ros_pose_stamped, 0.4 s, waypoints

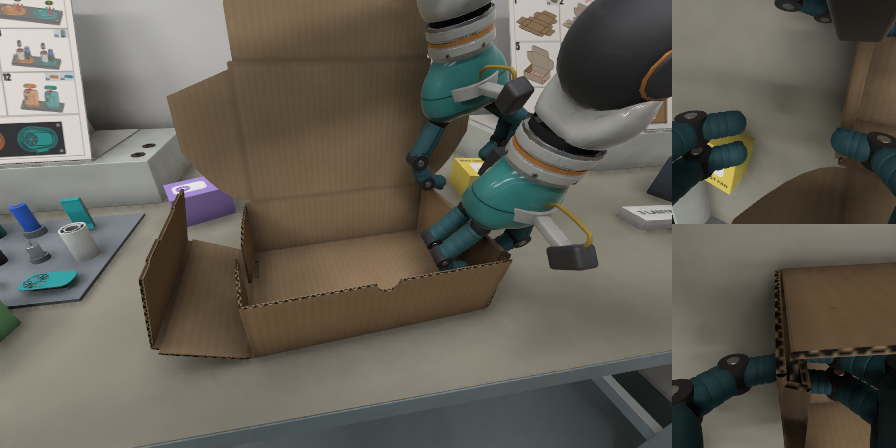R 462 -152 23, 28 10 -95, -25 97 3, 4, tips 0 -9 128, 12 12 130, -12 12 129. L 546 -172 103, 13 -33 -93, -20 91 -36, 55, tips 0 40 133, 12 -32 131, -12 -32 130. Base. Head 0 33. Camera 197 0 252, 84 0 -55, 0 -100 0
right_pose: {position: {x: 0.4623, y: -0.1525, z: 0.0231}, orientation: {x: -0.121, y: 0.981, z: 0.034, w: 0.146}}
right_gripper: {position: 0.0043}
right_thumb: {thumb_x: 0.0000, thumb_y: -0.0089, thumb_z: 0.1276}
right_index: {index_x: 0.0115, index_y: 0.0124, index_z: 0.1296}
right_middle: {middle_x: -0.0115, middle_y: 0.0125, middle_z: 0.1292}
left_pose: {position: {x: 0.5462, y: -0.1716, z: 0.1034}, orientation: {x: -0.110, y: 0.977, z: -0.177, w: 0.049}}
left_gripper: {position: 0.0551}
left_thumb: {thumb_x: 0.0000, thumb_y: 0.0403, thumb_z: 0.1334}
left_index: {index_x: 0.0115, index_y: -0.0318, index_z: 0.1308}
left_middle: {middle_x: -0.0115, middle_y: -0.0318, middle_z: 0.1305}
base: {forward: 0.0000, left: 0.0000, turn_left: 0.000}
head: {pan: 0.000, tilt: 0.579}

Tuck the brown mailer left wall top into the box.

right_pose: {position: {x: 0.4625, y: -0.1529, z: 0.0227}, orientation: {x: -0.118, y: 0.981, z: 0.034, w: 0.147}}
right_gripper: {position: 0.0004}
right_thumb: {thumb_x: 0.0000, thumb_y: 0.0049, thumb_z: 0.1199}
right_index: {index_x: 0.0115, index_y: -0.0006, index_z: 0.1216}
right_middle: {middle_x: -0.0115, middle_y: -0.0003, middle_z: 0.1219}
left_pose: {position: {x: 0.5203, y: -0.1286, z: 0.1465}, orientation: {x: -0.136, y: 0.981, z: -0.136, w: 0.037}}
left_gripper: {position: 0.0484}
left_thumb: {thumb_x: 0.0000, thumb_y: 0.0337, thumb_z: 0.1301}
left_index: {index_x: 0.0115, index_y: -0.0321, index_z: 0.1308}
left_middle: {middle_x: -0.0115, middle_y: -0.0316, middle_z: 0.1305}
base: {forward: -0.0001, left: 0.0000, turn_left: 0.000}
